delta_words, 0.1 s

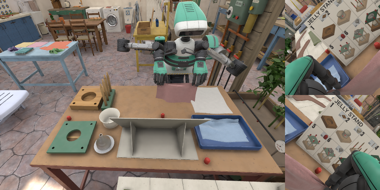R 107 483 698, 0 100 -7, 7 -7 -99, 0, tips 16 32 124, 19 47 124, 3 46 125, -13 47 121, -28 49 109. L 305 485 690, 0 100 -7, 21 6 97, 2, tips 15 -38 123, 23 -50 126, 4 -59 124, -13 -47 122, -28 -49 109. Base. Camera 696, -2 63 77, 100 3 0

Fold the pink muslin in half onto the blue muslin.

R right 9 up 1 near 3 tipaway 0t501514495i500490496m501496497r500501500l500500500 L right 9 up 1 near 2 tipaway 0 close 2t502487495i497512495m500501500r500499500l500500500 B500500500
